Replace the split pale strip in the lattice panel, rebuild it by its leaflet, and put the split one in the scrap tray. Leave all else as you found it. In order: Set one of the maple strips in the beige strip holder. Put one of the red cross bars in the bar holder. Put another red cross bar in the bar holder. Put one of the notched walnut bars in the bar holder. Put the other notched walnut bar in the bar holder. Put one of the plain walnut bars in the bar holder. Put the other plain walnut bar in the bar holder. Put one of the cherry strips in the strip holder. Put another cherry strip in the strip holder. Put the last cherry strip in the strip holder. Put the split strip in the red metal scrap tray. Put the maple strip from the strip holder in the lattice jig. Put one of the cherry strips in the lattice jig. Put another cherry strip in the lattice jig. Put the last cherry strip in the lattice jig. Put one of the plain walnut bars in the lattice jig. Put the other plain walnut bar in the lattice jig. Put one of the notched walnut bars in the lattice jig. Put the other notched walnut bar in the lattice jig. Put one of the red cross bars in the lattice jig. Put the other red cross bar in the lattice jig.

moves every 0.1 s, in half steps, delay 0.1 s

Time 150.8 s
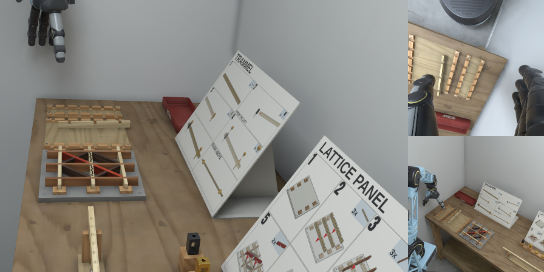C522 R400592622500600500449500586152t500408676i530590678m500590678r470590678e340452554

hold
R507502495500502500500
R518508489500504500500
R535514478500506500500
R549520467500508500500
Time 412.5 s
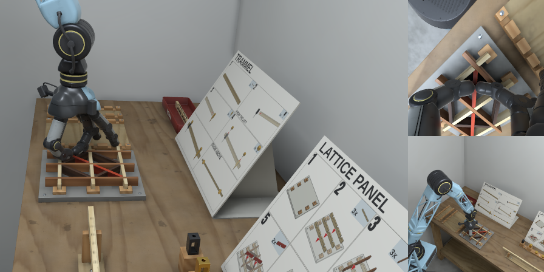C522 R436635536500600500552500585000t500485658i530618662m500509661r470618662e376466533

Rt500506497i500504497m500489493r500505496
R500502500t500502499i500497502m500496498r500498502
Rt500499500i500494505m500501500r500494505
hold
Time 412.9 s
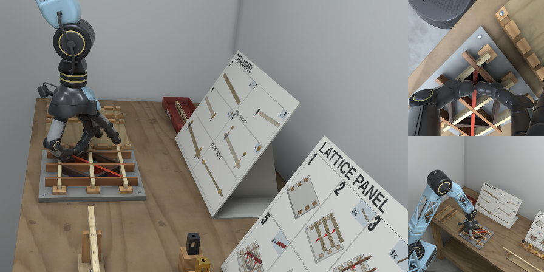C522 R436635536500600500552500585001t500485658i530622659m500509661r470623658e376466533

Rt500498500
Rm500502500
Rt500496500m500504500
Rt500492500i500502499m500511500r500502499
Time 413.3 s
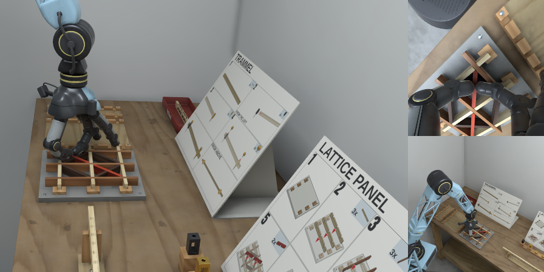C522 R436635536500600500552500585002t500484658i530618662m500510660r470619661e376466533

Rt500490501i500504497m500512500r500504497
Rt500491501i500504496m500511501r500504497
Rt500493501i500503497m500508501r500503497
Ri500505496
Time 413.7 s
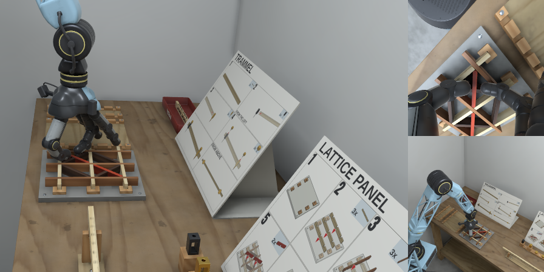C522 R436634536500600500552500585018t500478657i530621660m500519659r470622659e376466533

Ri500503497r500502498
Ri500504496m500503502
R498500500t500498502
R498488500m500502502
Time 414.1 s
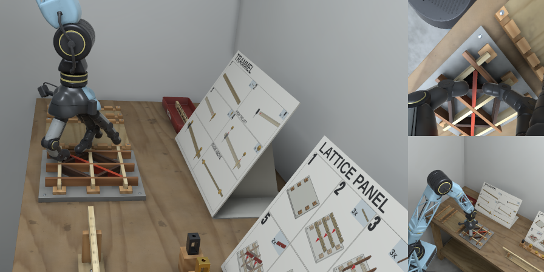C522 R436634536500600500552500585022t500475657i530623658m500521659r470624657e376466533

R500472500t500499502m500501502
R504452499t500502501m500499501
R509438494t500504500m500497500
R522428486t500505499m500497499
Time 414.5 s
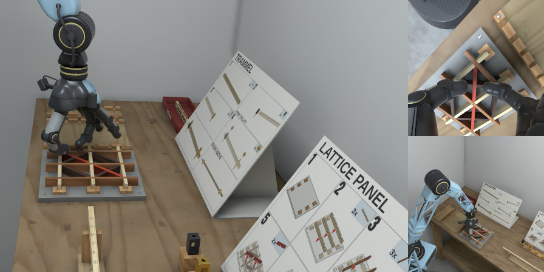C522 R436629536500600500552500585025t500474659i530625657m500522661r470624657e372463533

R533426478m500497499
R540428473
R545432470
R547438469
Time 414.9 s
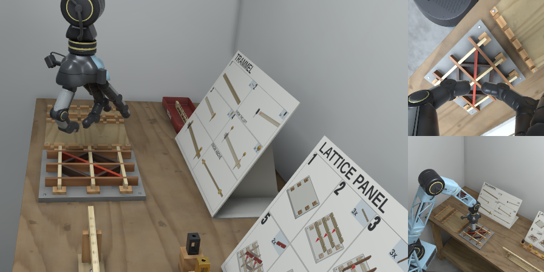C522 R443611531500600500552500585017t500479658i530625657m500519660r470624657e362459532

R545446470e497500484
R536458475
R526472483
R513486494
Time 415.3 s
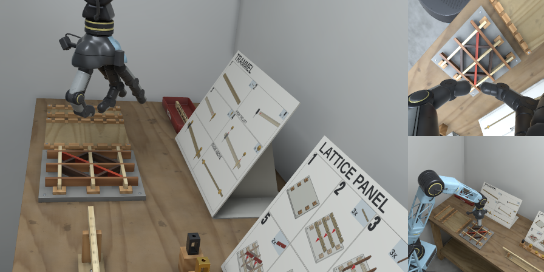C522 R451601526500600500552500585016t500479658i530625657m500518660r470624657e362459530

hold
hold
hold
R500500500
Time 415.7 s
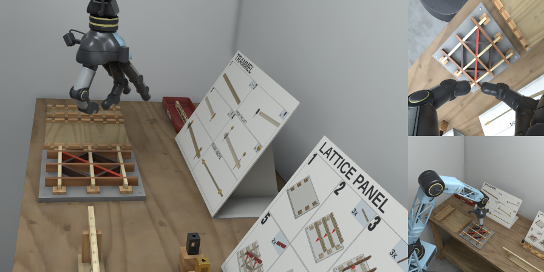C522 R453599525500600500552500585016t500479658i530625657m500518660r470624657e362459529

hold
hold
hold
hold
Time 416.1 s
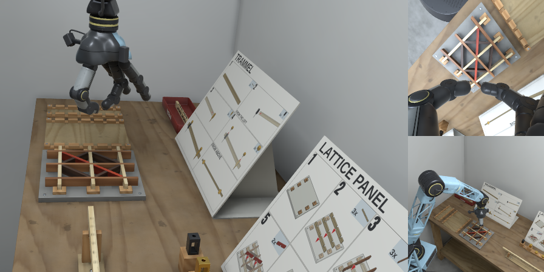C522 R453599525500600500552500585016t500479658i530625657m500518660r470624657e362459529

hold
hold
hold
hold
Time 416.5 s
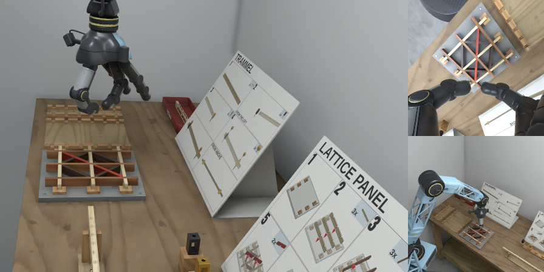C522 R453599525500600500552500585016t500479658i530625657m500518660r470624657e362459529

done
